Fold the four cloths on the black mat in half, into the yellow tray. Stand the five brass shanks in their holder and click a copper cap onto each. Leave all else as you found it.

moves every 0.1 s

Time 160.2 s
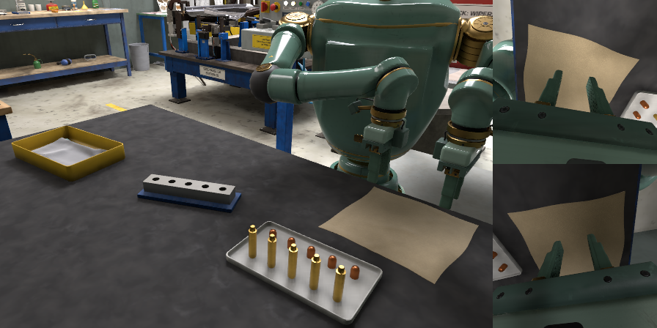C526 R572601435500600500567500574040e513556474 L600600410500600500433500426040e667565429

R499507500 L499507500
R498514499500501500500 L498514499500501500500
R498521498 L498521499
R497527497500501500500 L497527498499501500500
R497530497500501500500 L497530498499501500500
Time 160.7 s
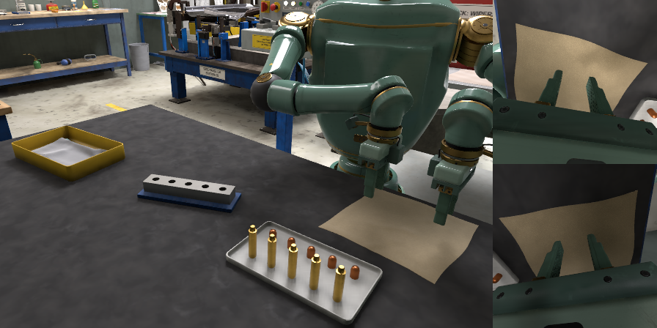C526 R571612434500600501568500573040e514562476 L598611409500600500432500427040e666572431

R497528497499502500500 L497529498500502500500e493524513
R497525498 L497525498
R498517499 L498517499499501500500
R499510500 L499510500
R500504500 L500504500
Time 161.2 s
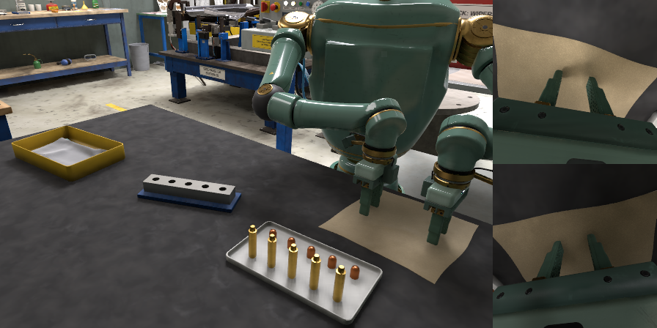C526 R570622434500600500569500572040e515569479 L597621408500600500431500428040e663580436

hold
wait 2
R500500501 L500500501
R500501501 L500501501
R500502500 L500502501
R500503500 L500503500
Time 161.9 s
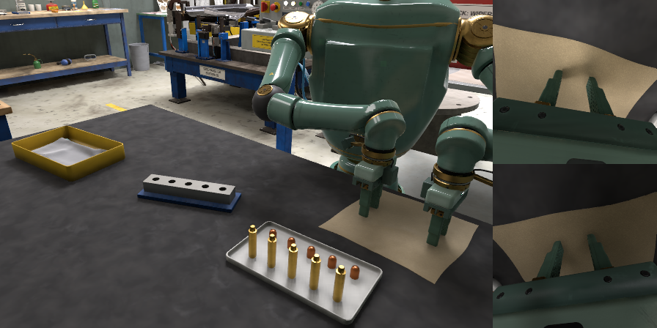C526 R570623433500600500569500572040e515570479 L597621408500600500431500428040e663581437

R501503501 L500503500
R500503501 L500503500
R500502500 L500502500
R500503500 L500503501
hold
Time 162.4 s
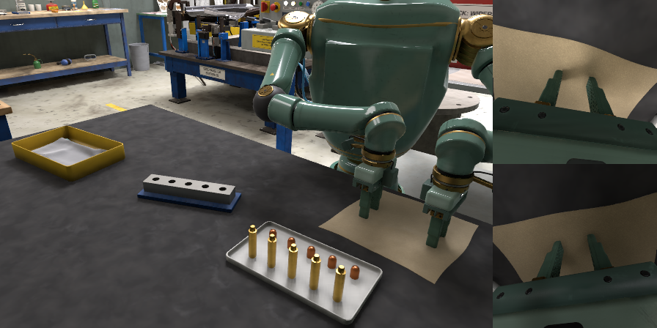C526 R570624433500600500569500572040e515570480 L597622408500600500431500428040e663581437

hold
R500502500500500500494 L501503500500500500494
hold
L500502500
hold
R500503500500501500493 L500502501500500500493
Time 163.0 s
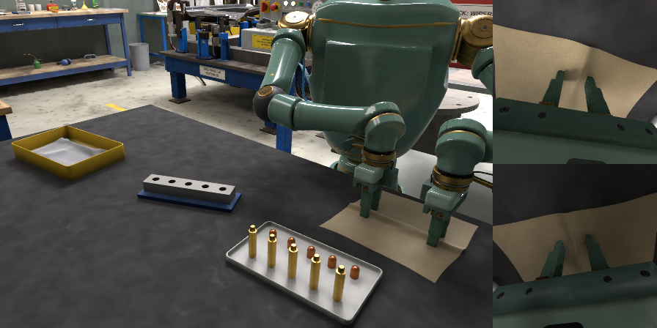C526 R570624433500600500569500572034e515570480 L597622408500600500431500428034e663581437

hold
R499502500500500500500
L501503500
R499502500500500500494 L501503500500500500494
L501502500
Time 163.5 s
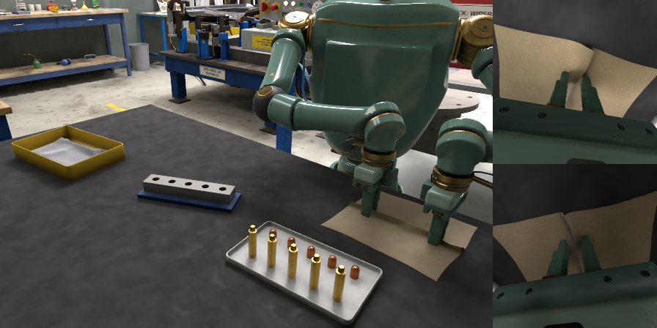C526 R570624433500600500569500572021e515570480 L597622408500600500431500428021e663581437

R500503500
hold
hold
L500503500
R499502501
hold
hold
R500503500 L501502500
hold
hold
L500503500
R500502500
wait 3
R500503500 L501502500
hold
hold
R499502500 L500503500
hold
hold
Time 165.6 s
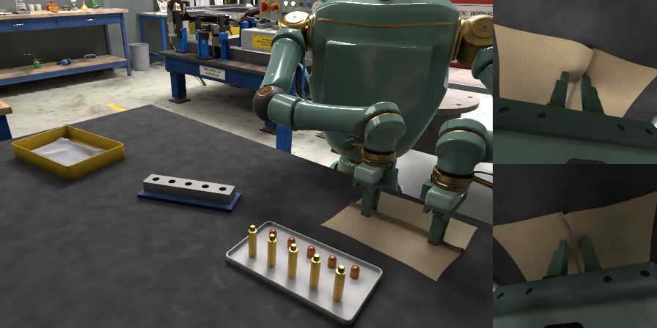C526 R570624433500600500569500572021e515570480 L597622408500600500431500428021e663581437

R500503500
L501502500
hold
hold
L500503500
R499502500
hold
hold
R500503500
L501502500
hold
hold
L500503500
R499502500
hold
R500503500
L501502500
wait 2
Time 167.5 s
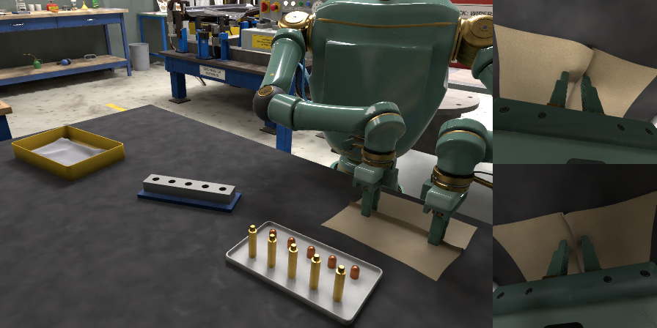C526 R570624433500600500569500572021e515570480 L597622408500600500431500428021e663581437

L500503500
R499502500
hold
R500503500
L501502500
hold
hold
L500503500
R499502500500500500492 L500503500500500500492
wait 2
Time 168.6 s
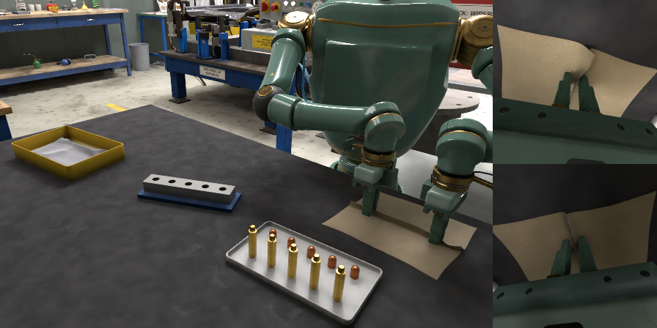C526 R570623433500600500569500572013e515570480 L597622408499600500431500428014e663581437

R500503500
R500503500500500500495 L501502500500500500495
hold
L500503500
hold
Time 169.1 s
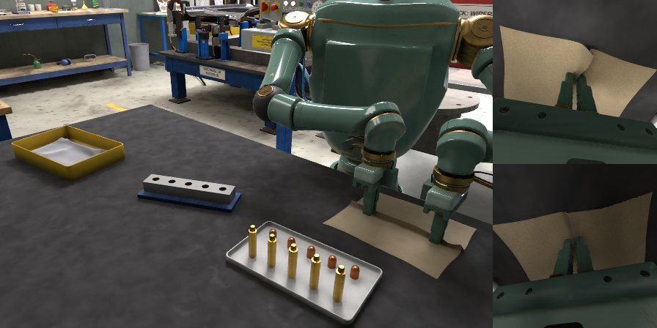C526 R570624433500600500569500572008e515570480 L597622408499600500431500428008e663581437

R499502500500500500495 L501503501500500499495
hold
R499503500
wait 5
R499502500 L500502500
R499500500 L500500500
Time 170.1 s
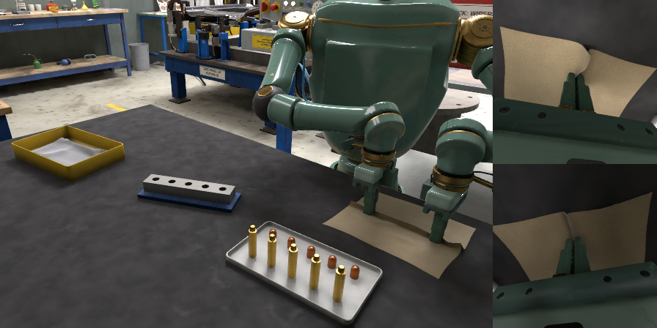C526 R570623433500600500569500572002e515570480 L597622408500600500431500428002e663581437

R499499500 L501499500
R500497501 L501497500
R500495501 L500495501
R500493501 L500493501
R500489500 L500489500
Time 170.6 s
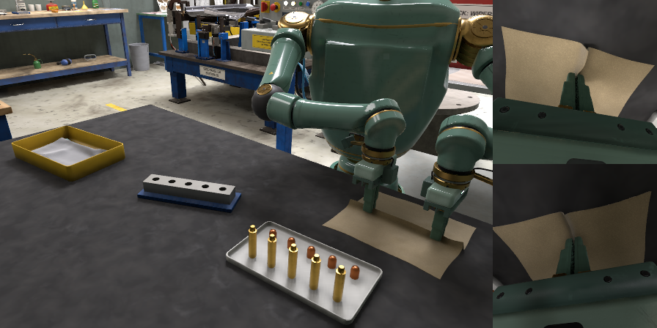C526 R570621434500600500569500572002e514569479 L597620408500600500431500428002e663580436

R500485500 L500484500
R500479501 L500479501
R500474501 L501475501
R500470501 L500470500
R500468501 L500468501
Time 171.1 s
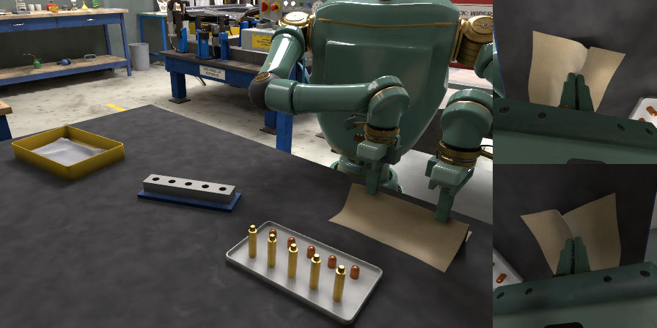C526 R570609433500600499569500572002e512562476 L597607408500600500431500428002e664572431

R500467501 L500467501
R500467501 L500466501
R498468501e498478495 L498466501
R495468502e496479497 L495468502
R489471505 L489471504
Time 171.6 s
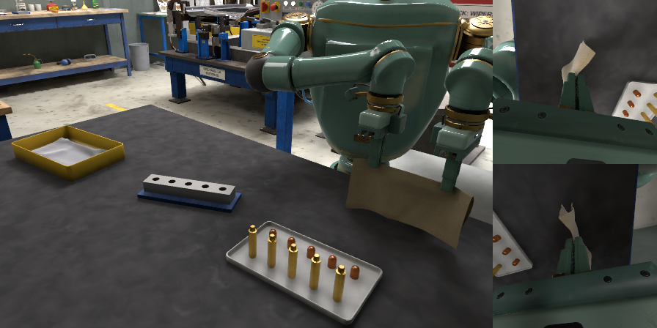C526 R569591434500600500569500572002e510549474 L596590409501600500431500428002e664558425

R483475508 L483475507501500501500
R477480510 L477480510
R474484511501500501500 L473484511
R474487511 L474486510
R476488510 L476487509
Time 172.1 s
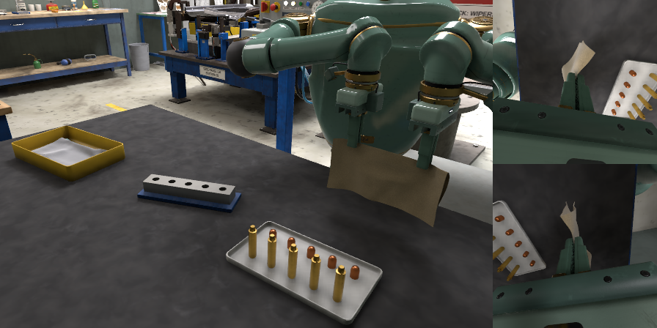C526 R556582439500600500569500572002e499541478 L584581413500600500430500428002e654549422

R480490508e483496509 L481490508
R484492506 L485492507
R490495504 L490495504
R494496503 L494496502
L497498502
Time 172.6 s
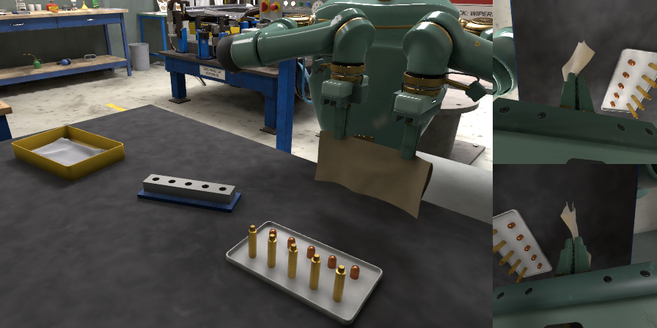C526 R550579441500600500569500572002e493539481 L577578416500600500430500428002e647545421

hold
hold
hold
hold
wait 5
B500499500
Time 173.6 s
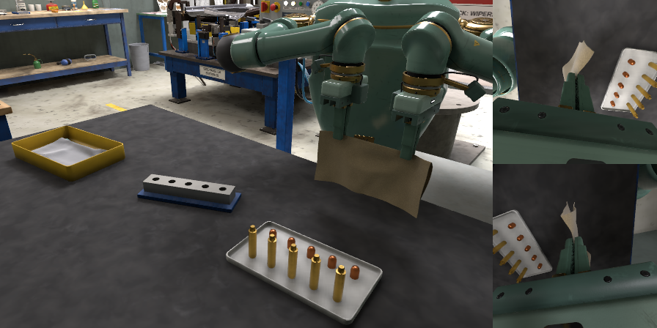C526 R550579441500600500569500572002e493539481 L577578416500600500430500428002e647545421

B499494498
B499487495
B498480492
L499499501 B497473490
B496467488
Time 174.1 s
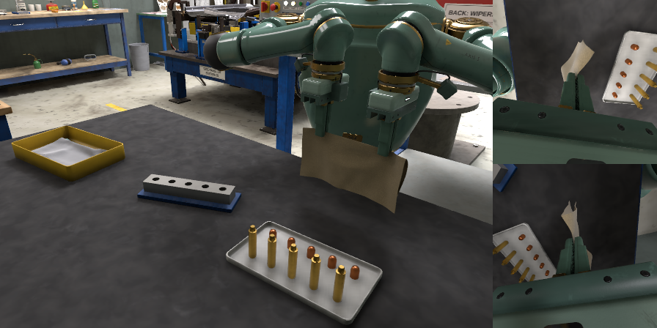C526 R539579447500600500571500570002e484539488 L566578421500600500429500430002e637545424

B496461486
B495455483
B495449481
B494444479
B493441478
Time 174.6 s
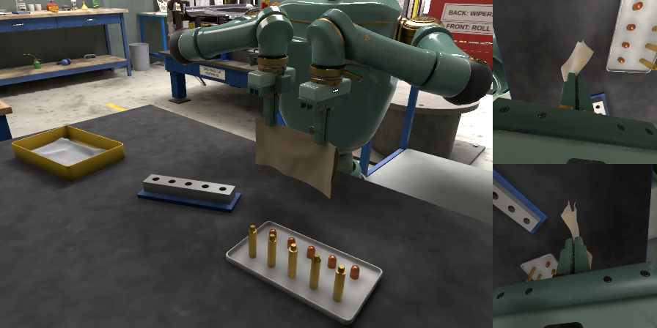C526 R510579465500600500576500565002e460539507 L535578437500600501424500435002e608545434

B493438477
B492434476
B492432475
B492431474
B492430474
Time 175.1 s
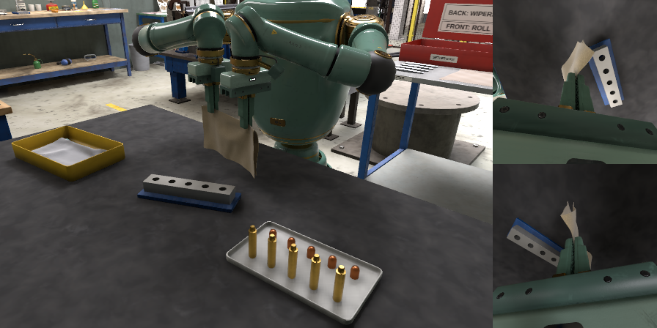C526 R473579492500600500581500558002e427539538 L495578462500600500419500442002e568545452

B492430474
B492432474
B492433475
B492435476
B493438477
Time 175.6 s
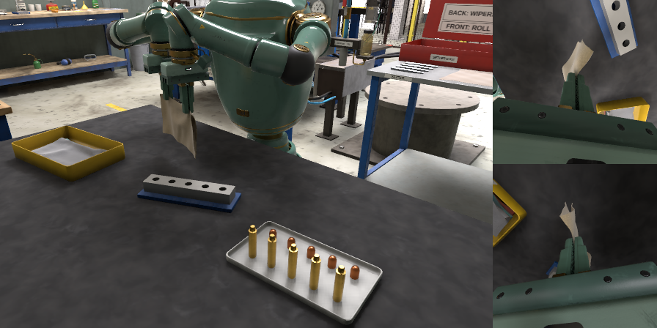C526 R438579523500600500586500551002e396539573 L457578491500600500414500450002e529545474

B493442478
B494447480
B495452482
B496457484
B496462486
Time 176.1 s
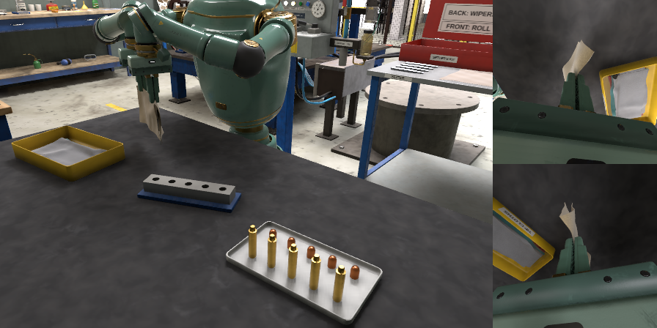C526 R414579547500600500589500545002e375539602 L431578514500600500410500456002e500545493

B496468488
B497475491
B498483494
B499490496
hold
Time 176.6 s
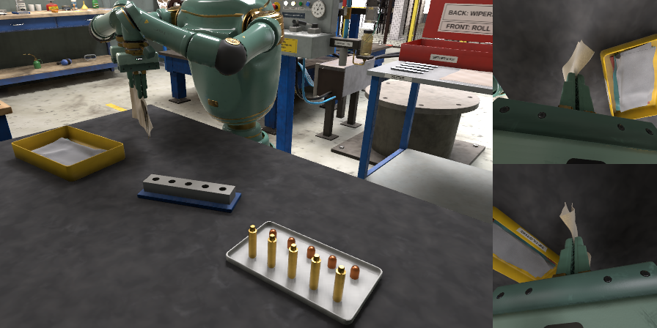C526 R405579557500600500591500542002e366539615 L421578523500600500409500458002e489545503

hold
hold
hold
hold
hold
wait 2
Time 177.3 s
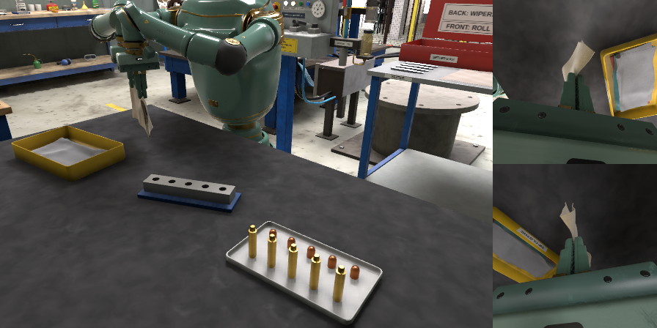C526 R405579557500600500591500542002e366539615 L421578523500600500409500458002e488545503

hold
R497499498499499501500 L498499499499499501500
R492499496499498502500 L494499497498498502500
R484499491498497503500 L488499494497496503500
R478499487496495504500 L483499491496495504500
R472499483494493506500 L479498489495493506500
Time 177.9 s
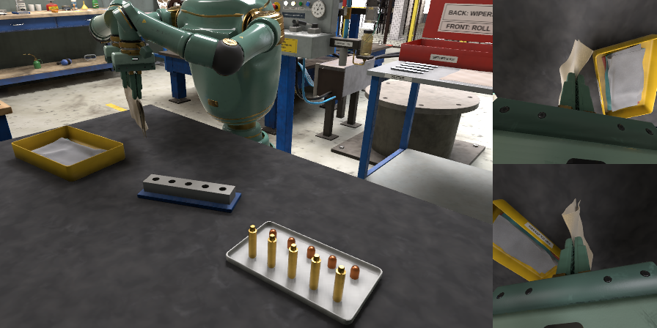C526 R399579553496600497588504547002e366540615 L417578521496600497412495453002e486546504

R468498480494492507500 L477498487494492507500
R466498479494492507500e502515499 L475498486494492507500
R466498479493492507500e503518499 L474498486494492507500
R466498479493492508500e504518499 L474498487493492507500
R467497479493491508500 L475498487493492508500e486509511
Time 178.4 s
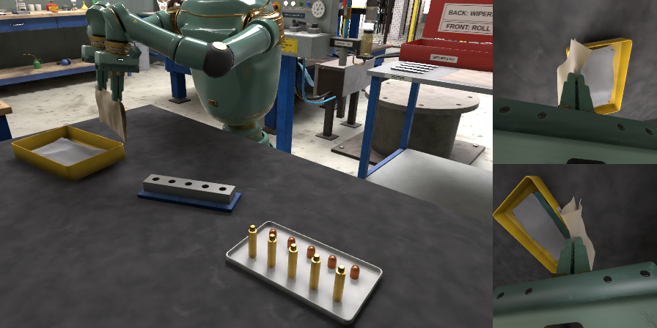C526 R381579542486598486579520558002e367547615 L404577513487598486421481442002e479548508

R467497479494491508500 L475498486493492508500e486510511
R467498479493492507500 L475498485493491508500e485507511
R467498479493492507500 L475497486494491507500e485504511
R467497479493492508500 L475496487494492508500
R467496478493492508500 L475497486493492508500
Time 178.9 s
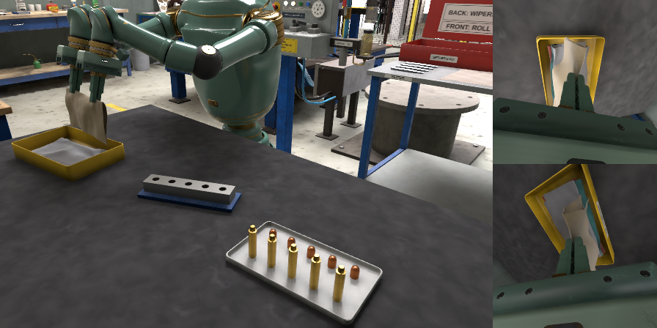C526 R364578531478594473566535566002e370554612 L390577506478594473434465434002e471551514

R467497478493491508500 L475497485493492508500
R467497478493491508500 L475496485493492507500
R468498478493492507500 L475497485493492507500
R470500477494494507500 L476501483493492506500
R472504476495496508500 L478505481493493504500
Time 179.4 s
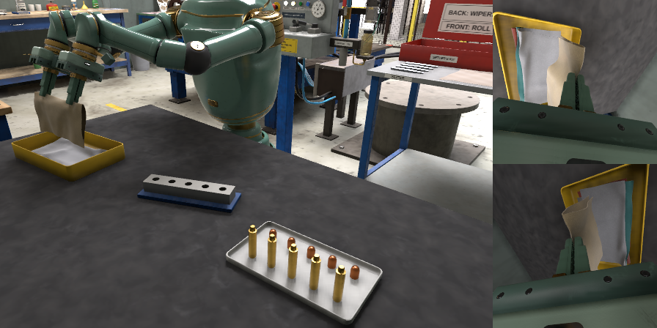C526 R347578520472587461552549571002e373552609 L377576498473587459449451429002e463548520

R478509476497499507500 L482509479494495502500
R484511479498501506500 L486511480495497500500
R490508485499501505500 L491509484496498500500
R493504492500501503500 L495504490497499500500
R497501497500501502500
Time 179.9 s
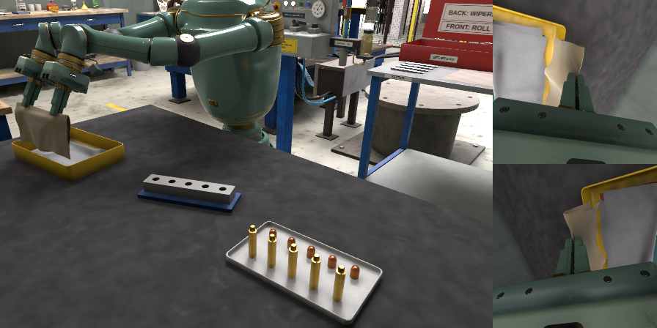C526 R338583511465584459547554570002e379548601 L370581490475584452453446430002e456545528

R499499499 L501500498
R500499500
hold
hold
hold
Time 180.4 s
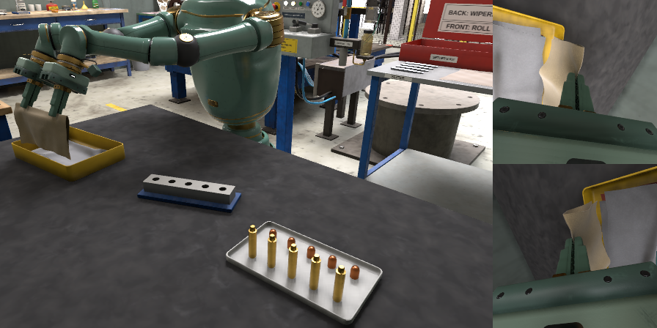C526 R338583510464584459547555570002e379548601 L370582489475584451453445431002e455545528

hold
hold
hold
hold
R500500500 L501501499
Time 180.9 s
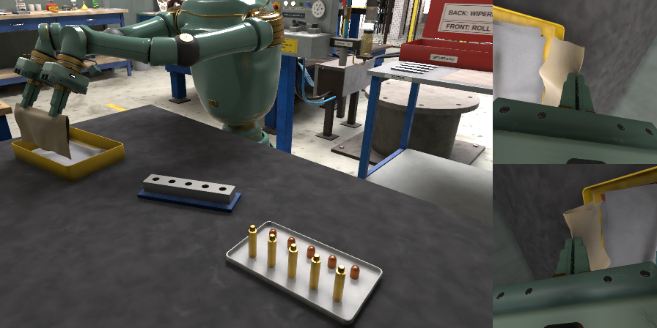C526 R338583510464584459547555570002e379548601 L370582489475584451453445431002e455545528

R500503500 L501503499
R500507501 L501508500499499499500
R500511501 L502512500
R500514502 L502515501
R501515503 L503515501
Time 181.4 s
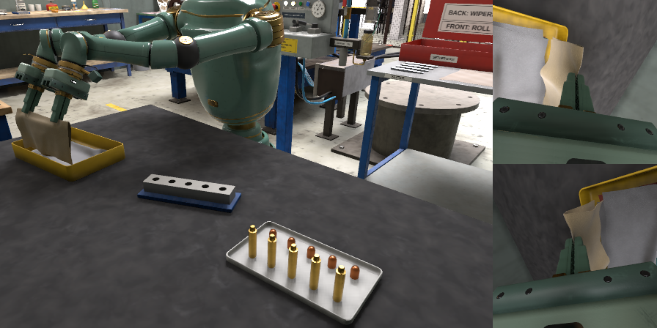C526 R338588510464584459547555570002e379551601 L370587489476584451453445431002e455547529

R503513507 L505513505
R506510511500501499500 L508511510500500499500
R508508514 L511509513
R509507515501500499500 L512508514501500499500
R509508515503500499500 L511509513502499498500
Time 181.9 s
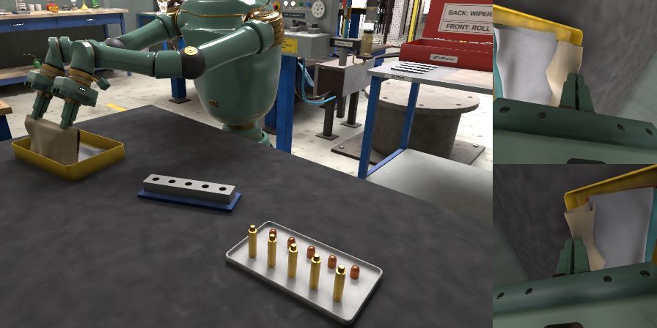C526 R341594516464584459547554570002e376558608 L374592495476584451453446431002e460554525

R508510514503500498500 L510510512503499497500
R507512514504501498500 L509512512504500497500
R507513513504501498500 L509513511504500497500
R508513512504500498500 L510514510503499497500
R507513512504500498500e497505507 L509514511503499497500
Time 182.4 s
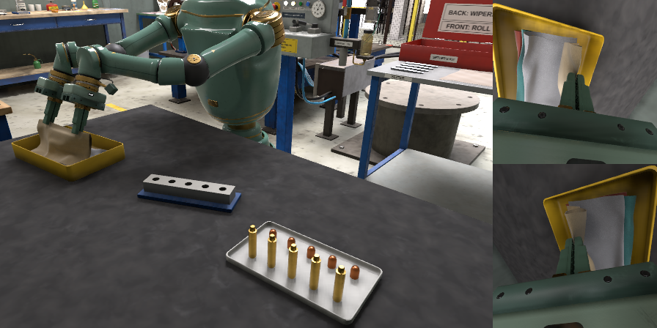C526 R346600522468588464549548573002e375563612 L378599501479588457451452427002e462559525

R507513512504500498500 L509513511503500497500e504505499
R507513512504500497500 L509514511504500497500
R508514512505500497500 L510514510505500497500
R507514512505501497500 L510515510505500496500
R507515512506501496500 L509515511506500495500
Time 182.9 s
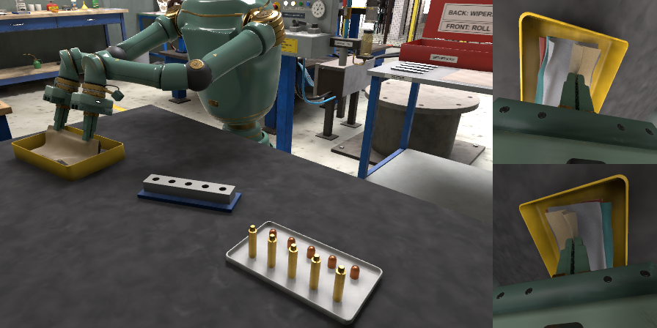C526 R350607528472592471551540576002e374566614 L382606507484592463448460424002e464562525

R507514513507500495500 L509514511507499495500
R507512512507500496500 L508512510506499495500
R506510510507500497500 L508511508506500495500
R504508507505500497500 L506508506
R502505505503500498500 L504505503502500498500
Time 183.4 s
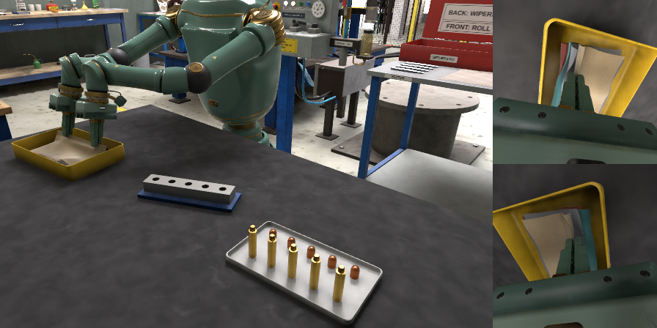C526 R353614532479596481554528580002e375567614 L385613512491596473446472421002e463565527

R501502503 L503502501
L502500500501500499500
hold
hold
R501499501 L501499500
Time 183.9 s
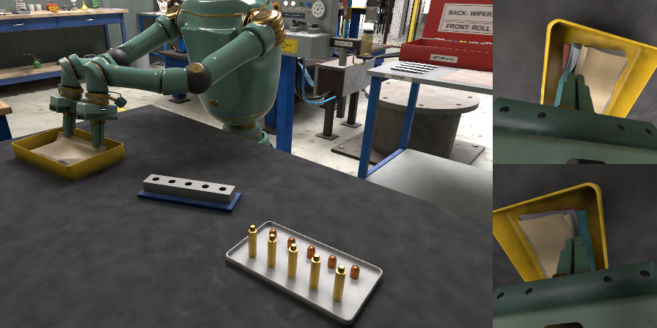C526 R353615533480596482554526580002e375567614 L385613512492596475446474420002e463565527

L501499501
R502500501501501500500 L501500502
R502500501501501500514 L500500502500499500514
hold
hold
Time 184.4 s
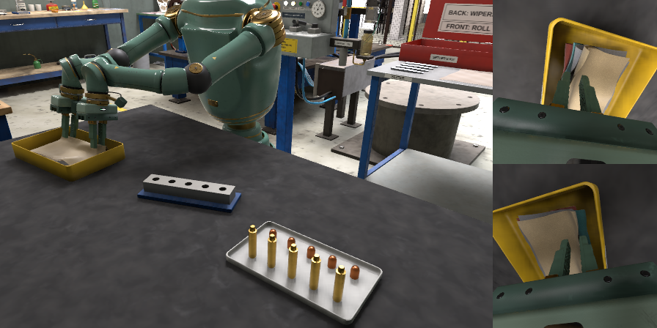C526 R354615533480596483555525580016e376568613 L385614512492596474446474420016e463565528

hold
hold
R502497502 L502497502
R503495504501499500500 L503494504501500500500
R503492505 L503491505501500499500
R503489505502500499500 L503489505502500499500
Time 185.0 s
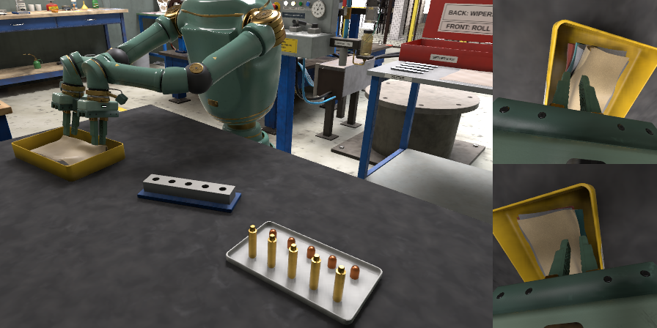C526 R355612535480597484554525580016e375567614 L386611514493597475446475419016e463565527

R503487505 L503488505502500499500
R503486504502500499500 L503487504502500499500
R502486503502500499500 L502487503
R501486502 L502487502501500499500
R501487501501500499500 L502486501501500499500
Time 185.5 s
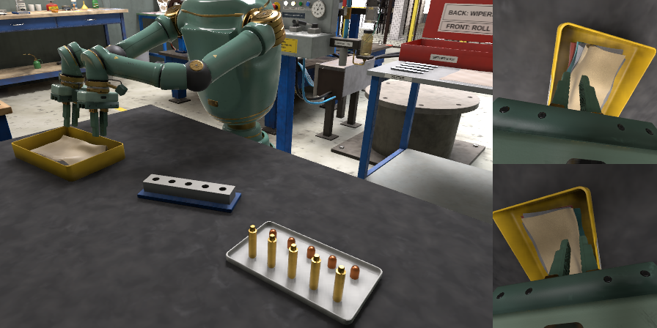C526 R356606536482597487555521581016e374565614 L387605515494597478446478419016e463563526

R501486501 L501485501501500499500
R501486501 L500486501
R501487501501500500500 L500487502
R501489501 L501489501
R501491501 L501492501501500500500
